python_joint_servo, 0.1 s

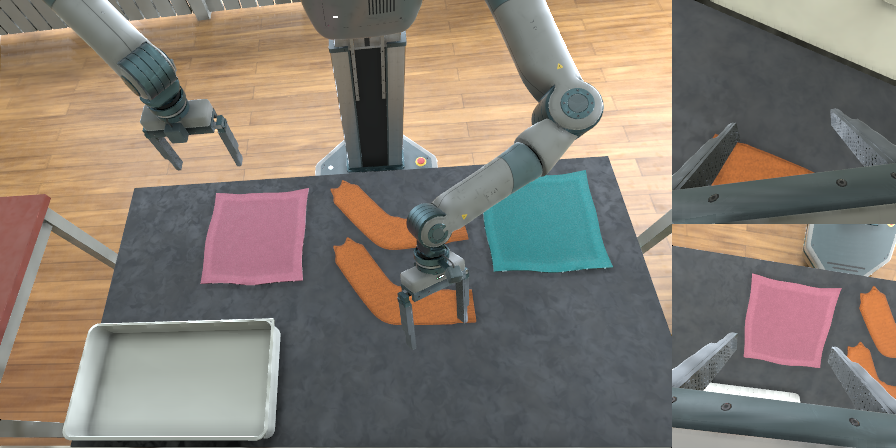R joints -32 130 22 126 -69 59 -131, 467 -360 316, 0 0 -100, 0 100 0, 128. L joints 70 23 -89 82 37 -69 -79, 798 124 99, 58 7 -81, 45 -86 24, 128. Torso joints 799. Base. Camera 1016 15 1056, -45 -11 -89, 0 99 -12
right.servo_j([-0.553, 2.266, 0.388, 2.196, -1.213, 1.030, -2.290])
right.gripper.move(0.128)
left.servo_j([1.223, 0.403, -1.557, 1.429, 0.651, -1.204, -1.370])
left.gripper.move(0.128)
torso.move(0.799)
base.move(0.000, 0.000, 0.000)

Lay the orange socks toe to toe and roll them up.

left.servo_j([1.245, 0.417, -1.529, 1.356, 0.872, -1.285, -1.220])
